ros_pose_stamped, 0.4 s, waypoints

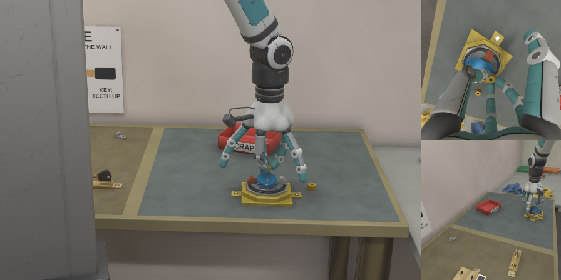R 240 -518 62, 0 0 -100, 80 -60 0, 14, tips 0 -15 146, 89 -29 145, 9 12 146, -9 12 146, -90 -29 145. Camera -1098 -96 647, 91 -20 -35, -21 -98 1
pose: {position: {x: 0.2401, y: -0.5184, z: 0.0624}, orientation: {x: 0.895, y: 0.447, z: 0.000, w: 0.001}}
gripper: {position: 0.0139}
thumb: {thumb_x: 0.0000, thumb_y: -0.0149, thumb_z: 0.1459}
index: {index_x: 0.0894, index_y: -0.0288, index_z: 0.1447}
middle: {middle_x: 0.0088, middle_y: 0.0120, middle_z: 0.1461}
ring: {ring_x: -0.0087, ring_y: 0.0123, ring_z: 0.1461}
little: {little_x: -0.0898, little_y: -0.0294, little_z: 0.1447}

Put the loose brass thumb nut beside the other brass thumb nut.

pose: {position: {x: 0.2396, y: -0.5185, z: 0.0626}, orientation: {x: 0.633, y: 0.774, z: 0.002, w: 0.000}}
gripper: {position: 0.0001}
thumb: {thumb_x: 0.0000, thumb_y: -0.0067, thumb_z: 0.1413}
index: {index_x: 0.0893, index_y: -0.0286, index_z: 0.1446}
middle: {middle_x: 0.0048, middle_y: 0.0056, middle_z: 0.1421}
ring: {ring_x: -0.0047, ring_y: 0.0067, ring_z: 0.1423}
little: {little_x: -0.0891, little_y: -0.0291, little_z: 0.1449}
